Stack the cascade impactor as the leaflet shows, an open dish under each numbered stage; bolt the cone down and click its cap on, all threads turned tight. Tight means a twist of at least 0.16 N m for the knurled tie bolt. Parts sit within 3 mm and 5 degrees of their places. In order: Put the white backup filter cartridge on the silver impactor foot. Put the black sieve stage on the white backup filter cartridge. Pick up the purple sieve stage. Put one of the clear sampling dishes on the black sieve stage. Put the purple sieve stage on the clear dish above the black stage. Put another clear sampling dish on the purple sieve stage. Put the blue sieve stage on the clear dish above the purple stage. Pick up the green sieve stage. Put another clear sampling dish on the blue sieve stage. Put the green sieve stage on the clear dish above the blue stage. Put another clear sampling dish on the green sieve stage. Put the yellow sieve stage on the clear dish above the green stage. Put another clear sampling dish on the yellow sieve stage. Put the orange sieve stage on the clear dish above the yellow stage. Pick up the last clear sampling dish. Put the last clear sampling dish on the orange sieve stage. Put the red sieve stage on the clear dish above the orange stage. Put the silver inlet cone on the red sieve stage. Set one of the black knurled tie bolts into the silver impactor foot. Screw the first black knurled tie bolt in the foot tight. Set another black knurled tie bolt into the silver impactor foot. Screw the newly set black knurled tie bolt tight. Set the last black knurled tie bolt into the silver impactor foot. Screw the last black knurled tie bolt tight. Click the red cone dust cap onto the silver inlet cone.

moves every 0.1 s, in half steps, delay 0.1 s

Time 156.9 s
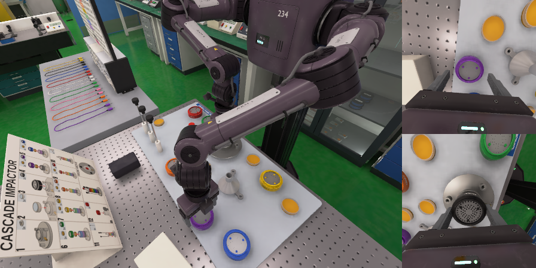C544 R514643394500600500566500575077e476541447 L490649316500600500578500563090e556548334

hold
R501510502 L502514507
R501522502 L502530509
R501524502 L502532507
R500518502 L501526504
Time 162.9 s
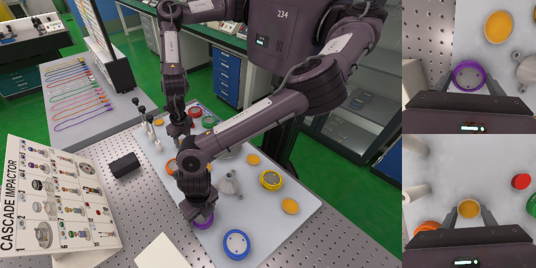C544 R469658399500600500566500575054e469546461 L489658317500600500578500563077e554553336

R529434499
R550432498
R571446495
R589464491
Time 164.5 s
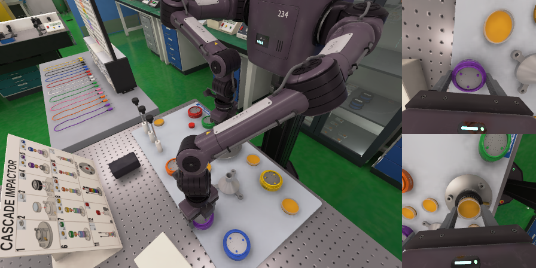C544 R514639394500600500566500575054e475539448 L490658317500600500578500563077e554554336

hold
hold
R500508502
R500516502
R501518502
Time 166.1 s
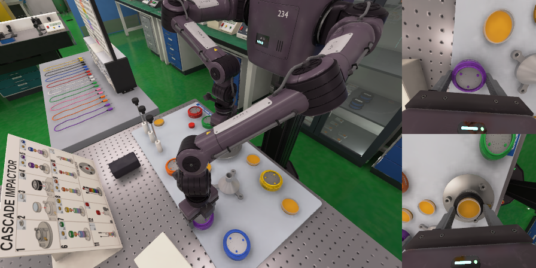C544 R514643394500600500566500575066e476542447 L490658317500600500578500563077e554554336

R466448523498484501500 L513430532
R439462541500476500500e475464560 L521430559500502500500
R420482550500474500500e473470570 L524446580
R413498553500476500500e474486574 L527472593
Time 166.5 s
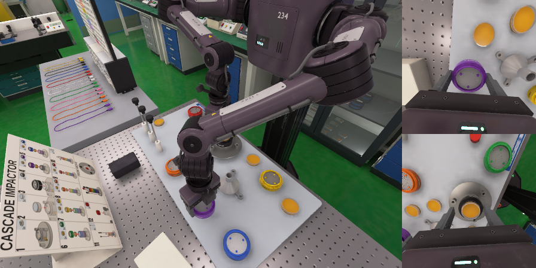C544 R507634398500600500557500582069e472535456 L492645323499600500578500562077e560543332

R411506552500476500500e478492575 L530484596500502498500
R411506552500474500500e485490570 L530484596
R413504553500474500500e490490566 L530484596500502500500
R413502553500476500500 L532486596
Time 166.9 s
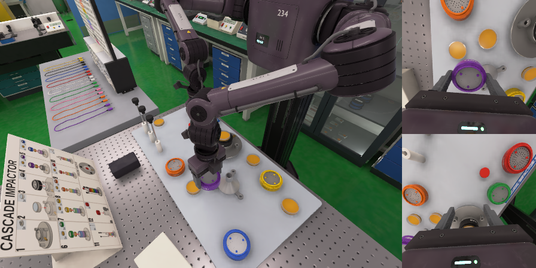C544 R487634409500600500540500592069e468531473 L498641344500600500579500561077e564539330

R413502553500476502500 L532484598500502500500
R413504553500474502500 L532486598
R412504551500474500500 L530486596
R412504551500476500500 L531486594500502500500
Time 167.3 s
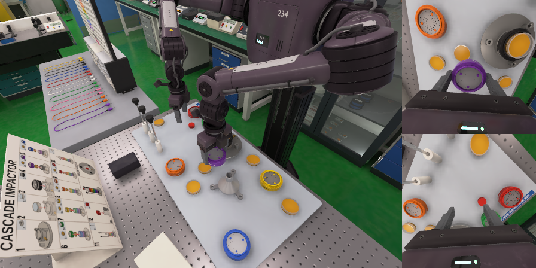C544 R467635421500600500522500598069e466530487 L504638365499600499580501561077e563539330

R412504551500476502500e500512535 L529484593502504500500e467488525
R415504551501474502500e499522531 L529486591e461478532
R418514550502474500500e497528520 L526490578e463486534
R426528544500476500500e496528507 L524498561
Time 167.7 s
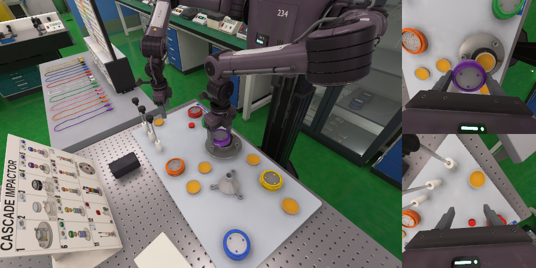C544 R448637432500600500503500600069e466533496 L510635385499600500581501559077e556536335

R447542530500480502500e495538497 L514508536
R471550518500484502500e495536488 L507516514
R490544508500490502500e496528485 L505514503
R498528500500494502500e497522489 L504506499
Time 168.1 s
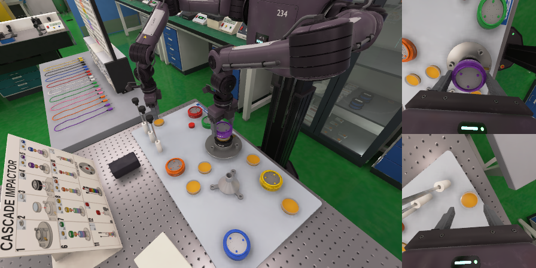C544 R435646439501600500488500599069e466540497 L513636395500600500581500559077e552537339

R502512499e498510491
R504502501
L502498500
hold
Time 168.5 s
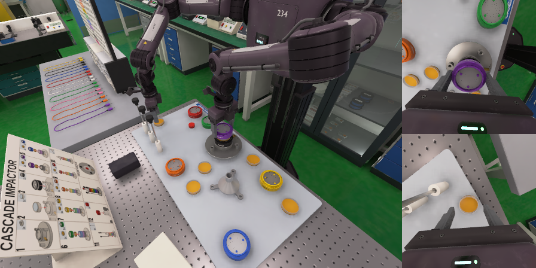C544 R434650439500600499485501599069e465542496 L513637394500600500581500559077e552538339

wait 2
R502498499 L502498499
R505498497 L503498495
R505498497
hold
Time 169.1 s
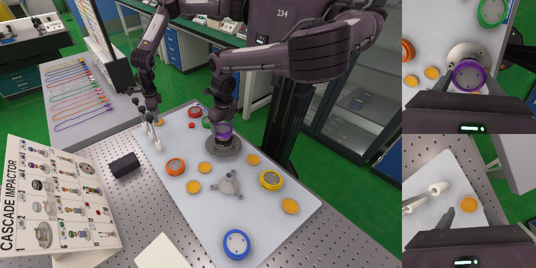C544 R435650439500600499485501599069e465542496 L513638394500600500581500559077e552538339

hold
R504512499 L504512501
R507528498 L504524501
R507530498 L502524500
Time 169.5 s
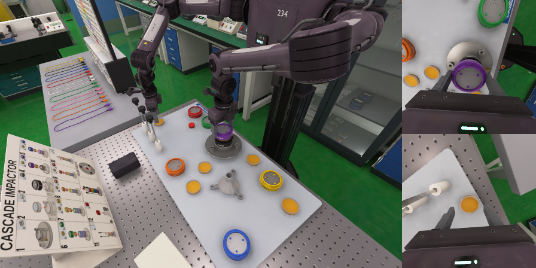C544 R435651439500600499485501599069e465542496 L513639394500600500581500559077e552538339

R505524497 L502516499
R504516499 L504512499
R504510499500500500460 L504510499500500500512
R504506501500500500460 L502506500
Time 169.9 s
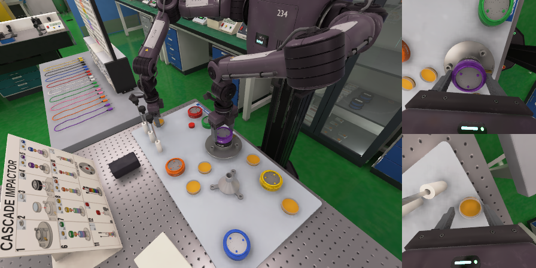C544 R435657438500600500485500599069e465545494 L513643394500600500581500559077e551541339

R504504501500500500460 L502502500
R502500500
R502498499500500500460
R502498499500500500490 L502500499
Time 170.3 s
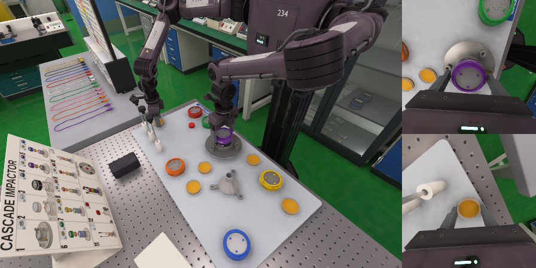C544 R436658438500600500485500599054e465546493 L513644394500600500581500559089e551542339

R502498499500500502490
R502498500500500502490
hold
hold
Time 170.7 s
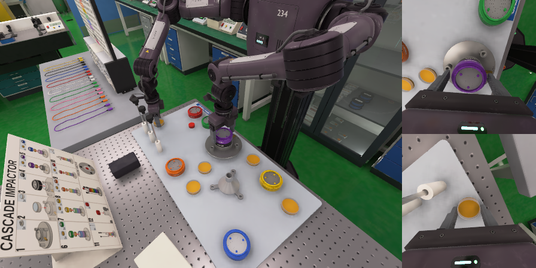C544 R436658438500600500485500599054e465546493 L513644394500600500581500559089e551542339

hold
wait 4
R502474499 L502472500
R502444499 L503446497
R504416499 L505442472
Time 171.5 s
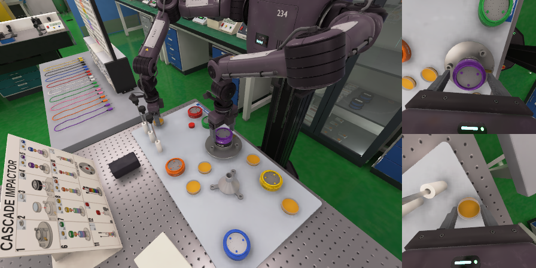C544 R435654438500600499485501599054e465545494 L513640394500600500581500559089e551541339

R508402500 L505456446
R516398492 L503482418e547480468
R531406481e506456499 L504508400
R555430468 L503518394
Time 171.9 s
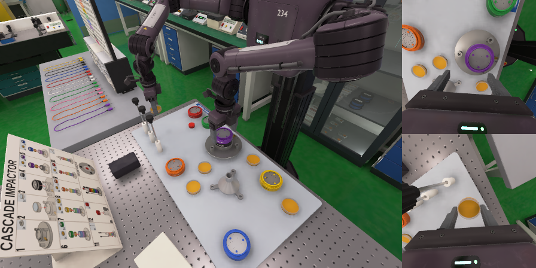C544 R438634437499600499485501599054e467537500 L514634380500600500581500559089e559535333

R574454458 L503518394
R586480453 L505518394
R590496450 L505518396
R592504450 L505518396
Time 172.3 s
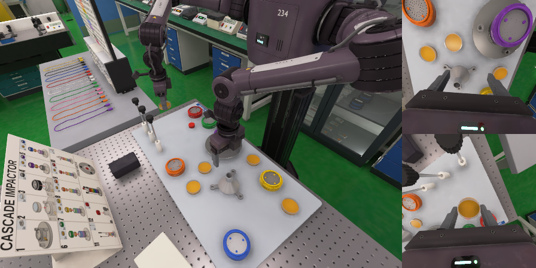C544 R454626428499600500485500599054e467531498 L514638357500600500581500559089e571536326

R592506450e497500446 L503518396e525502490
R592506450e498498440 L503516396
R592504450 L503516396
R592504450 L505518396
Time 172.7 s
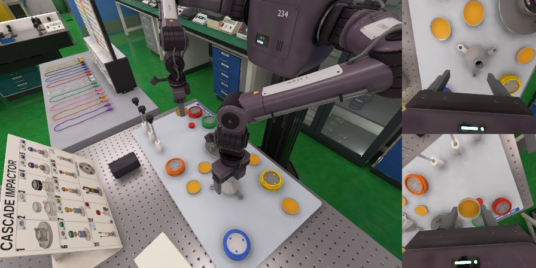C544 R474627417499600500485500599054e466531487 L514642334500600501581500559089e578536323

R590506450e508502424 L504518398
R590506450e516486417 L502514398e494526501
R590504452e520488416 L501516402498500500500e487530503
R590504452e524502419 L502514414e479526503
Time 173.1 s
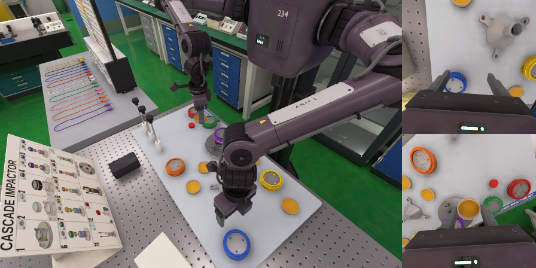C544 R493629405499600500485500599054e468531471 L514646310500600501581500559089e580540322

R587506455e525510422 L502510431e482526506
R575506463 L502506451e480524505
R559508469 L501504469
R535516484 L499500487
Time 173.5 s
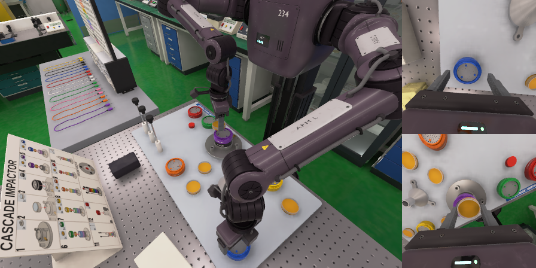C544 R511630395499600500485500599054e474531454 L515649296500600500581500559089e577545323

R514520495
R504514501
R501508502
hold
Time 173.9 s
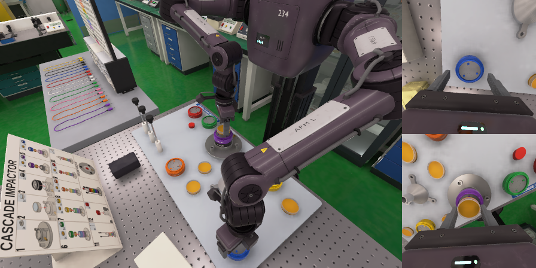C544 R514634393500600500485500599054e476534449 L515649295500600500581500559089e576546323

hold
hold
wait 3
R499498506 L501498504
R498498508 L501496506
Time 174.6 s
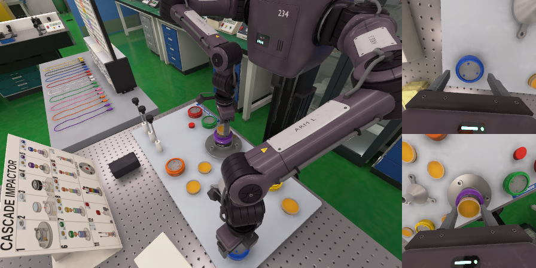C544 R514634393500600500485500599054e476535449 L515649295500600500581500559089e576546323

R499500506
hold
hold
R501508502 L501514504
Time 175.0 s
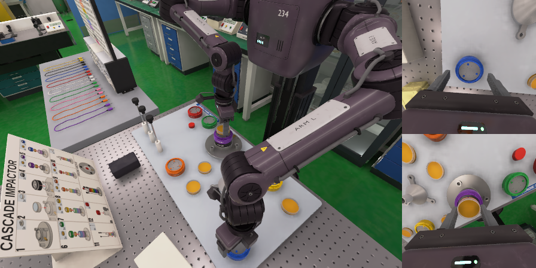C544 R514634394500600500485500599054e475535449 L514649295500600500581500559089e576546323

R501516504 L502530509
R499518504 L502534509
R500514502498500500512 L501526504
R501508502 L501518502
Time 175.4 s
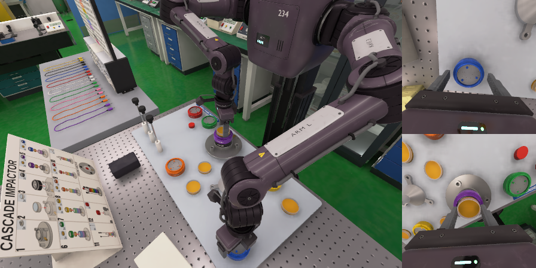C544 R514637394500600500485500599054e475536449 L515654296500600500581500559089e575549323

R501502502500500500500 L503512505500500500460
R501502502 L501506502500500502460
L501502502500500502460
hold
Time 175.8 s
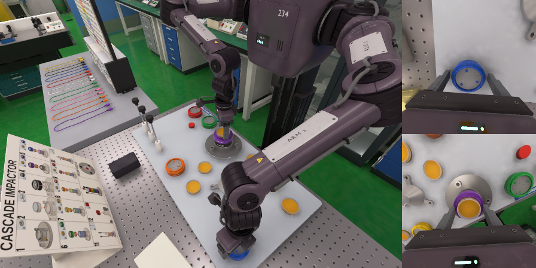C544 R514638394500600499485501599066e475537449 L514658296500600500581500559089e574551324

R501498504 L501498504498500500460
L501498502500500498490
L501498502500500498490
L501498502500500500490
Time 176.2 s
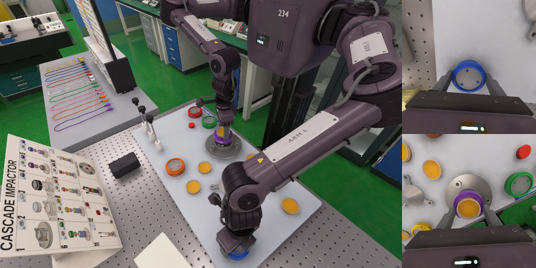C544 R514638394500600499485501599066e475537449 L514658296500600500581500559077e574551324

hold
hold
hold
hold
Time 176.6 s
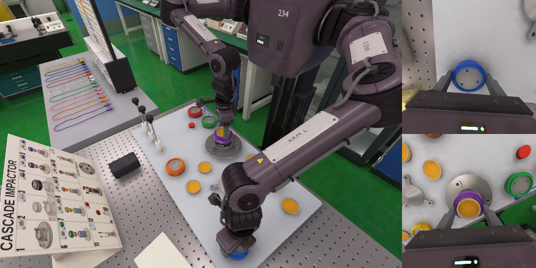C544 R514638394500600499485501599066e475537449 L514658296500600500581500559077e574551324

hold
R501476502500500500525 L502470507
R498454508 L501444515
R490460535 L501428539
R478480567 L502430568
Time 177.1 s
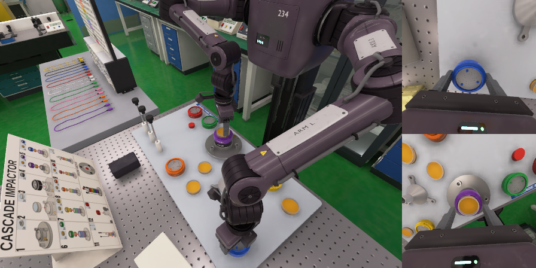C544 R513632395500600499485501599066e475535450 L514651298500600500581500559077e577548323

R469498587e472488573 L499446590498502500500
R467512593e472496580 L497468604e506480499
R467518593 L501480607
R468520589 L501482605
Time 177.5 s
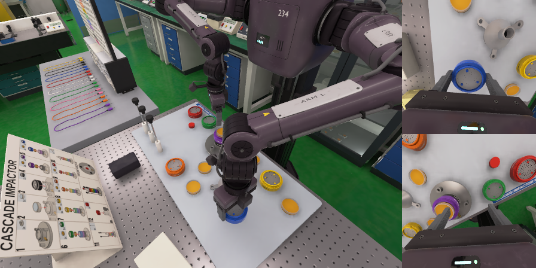C544 R507633413500600499485501599091e469532466 L514641318499600499581501558077e582541321

R469530583 L499480605
R474542574502500500500 L500480609
R483550553 L500482609502502500500e473494510
R490552531e497524514 L499482607e464492514
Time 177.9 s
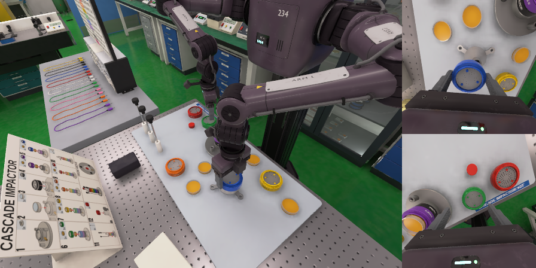C544 R500641430500600500485500599091e465536484 L514637341499600499581501558077e581540322

R497542514 L499482605e457492516
R499528504 L501482605e446476526
R501514502 L501482605e446478528
L501480605e442486533
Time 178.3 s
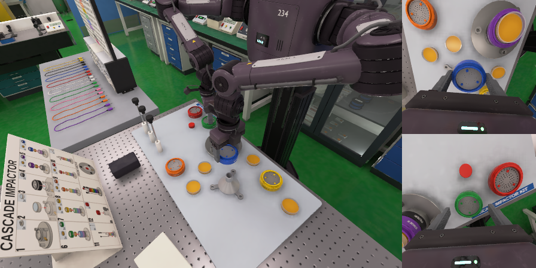C544 R499649433500600500485500599091e465541485 L514633364499600500582501558077e572537325

R502498500 L501480607e439476541
L500482603e437476546
L501486589e446490543
L501492572e456500537
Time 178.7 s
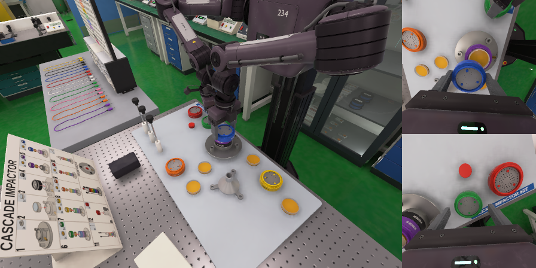C544 R499649433500600500485500599091e465541485 L513630386500600499582501558077e559532334

L502506544502502500500
L502516519
L503516505
hold
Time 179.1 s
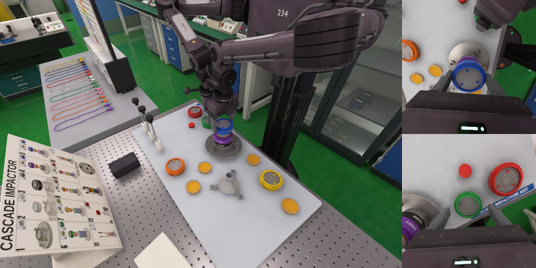C544 R499649433500600500485500599091e465541485 L513632395500600500582500557077e553533339

L502500499
hold
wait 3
R505500497 L502500499
L503500497
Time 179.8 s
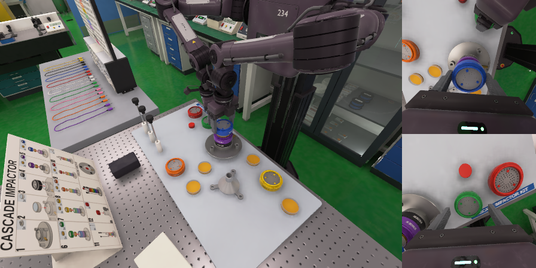C544 R499649433500600500485500599091e465541485 L513632394500600500582500557077e552534339

hold
R502498499
hold
R502502500 L504500501
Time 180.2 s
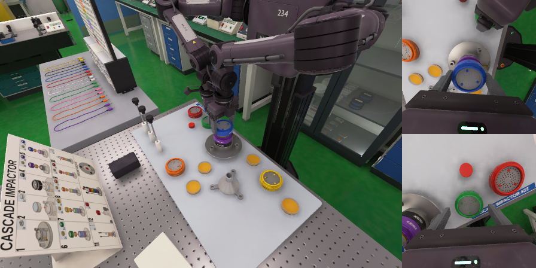C544 R499649432500600500485500599091e465541484 L513632394500600500582500557077e553534339

R502516500 L504510501
R504530499 L502522500
R504532499 L502522500
R504526499 L502516500
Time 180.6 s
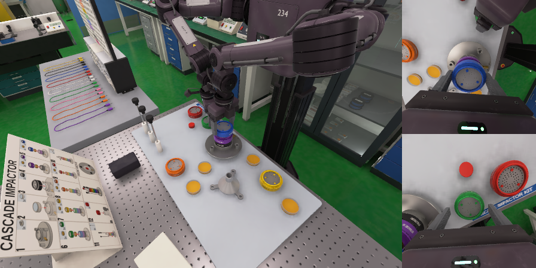C544 R500653432500600500485500599091e465543483 L513635394499600500582500557077e552535339

R502518500 L502512500
R504512501500500500460 L502510500500500500512
R502508500500500500460 L504506501
R502504500500500500460
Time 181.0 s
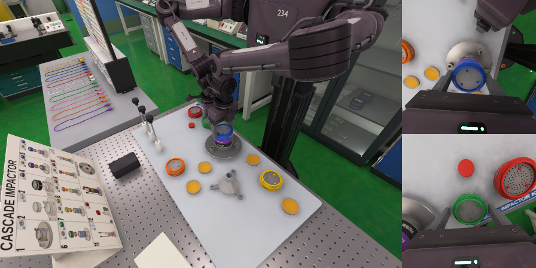C544 R500658432500600500485500599091e465546482 L513638394500600500582500557077e551537339

L502502500
hold
R502498499500500500460
R502498499500500500490
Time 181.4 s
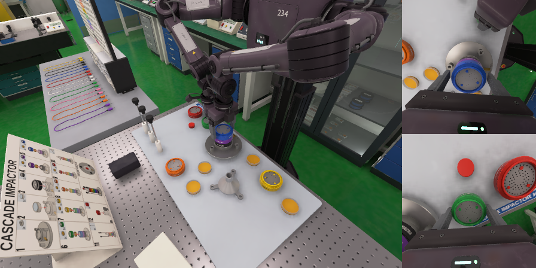C544 R500658432500600500485500599076e465547482 L513639394500600500582500557089e551538339

R502498500500500500490
R502498500500500500490
hold
hold
L502474499
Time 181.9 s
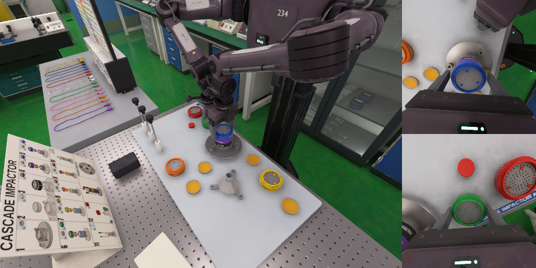C544 R500658432500600500485500599076e465547482 L513639394500600500582500557089e551538339

L503448497500500500479
L507432487e523458489
L513438472e532450487
L522484450e542476473
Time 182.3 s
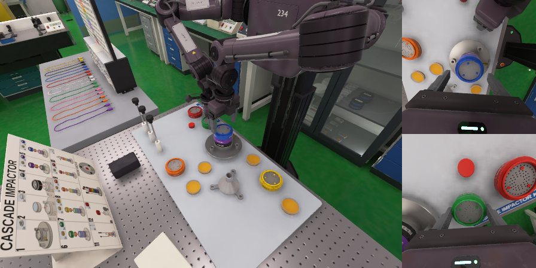C544 R500658432500600500485500599076e465547482 L514628392500600500582500557089e554532338

L535536434e543514465
L547562433e546530462
L557564442
L568560457
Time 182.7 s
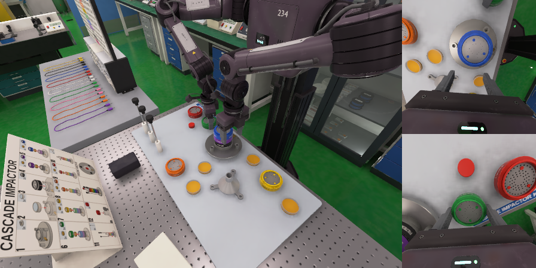C544 R500658432500600500485500599076e465547482 L522635379500600500582500557068e564532331

L574554468
L568544482
L558534489
L543524494498500500500
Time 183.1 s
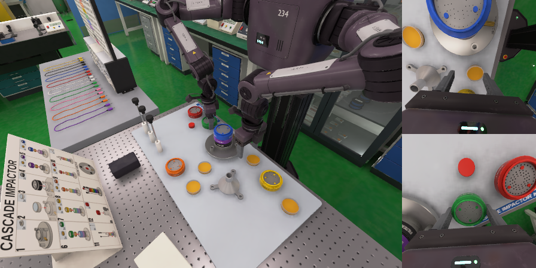C544 R500658432500600500485500599076e465547482 L537647373500600500582500557068e576538324

L530516497
L516506502
L506500501
hold
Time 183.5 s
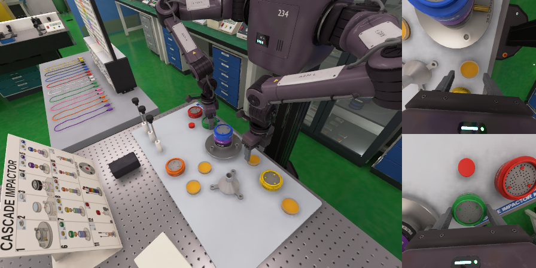C544 R500658432500600500485500599076e465547482 L542650372500600500582500557068e579541322

hold
hold
hold
L500500502
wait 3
L501514502
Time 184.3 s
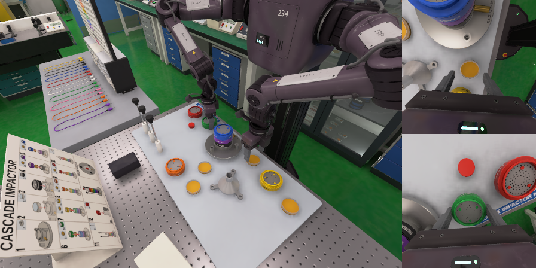C544 R500658432500600500485500599076e465547482 L542650372500600500582500557068e579541322

L501528504e496534499
L503530505
L503526503
L501518502
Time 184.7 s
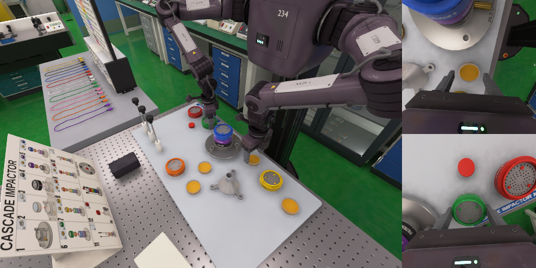C544 R500658432500600500485500599076e465547482 L542655372500600500582500557068e579546322

L501512502500500500460
L501508502500500500460
L502504500500500500460
hold
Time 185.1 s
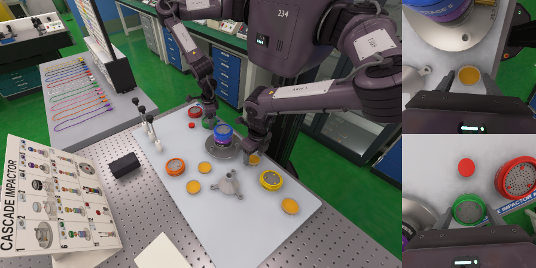C544 R500658432500600500485500599076e465547482 L542658373500600500582500557068e578548322

hold
L501498502500500500460
L501498502500500500490
L501498502500500500490
L502500500500500502490
